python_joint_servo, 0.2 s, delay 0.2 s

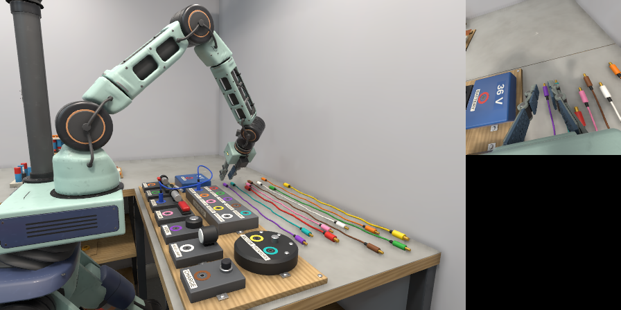R joints -9 42 3 105 65 48 47, 498 298 40, -3 71 -71, 100 4 0, 26. Torso joints 303. Base. Camera 86 -690 309, 40 90 -17, 92 -40 1
arm.servo_j([-0.165, 0.728, 0.053, 1.830, 1.142, 0.832, 0.821])
arm.gripper.move(0.026)
torso.move(0.303)
base.move(0.000, 0.000, 0.000)

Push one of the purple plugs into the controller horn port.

arm.servo_j([-0.160, 0.748, 0.058, 1.829, 1.152, 0.821, 0.800])
arm.gripper.move(0.020)
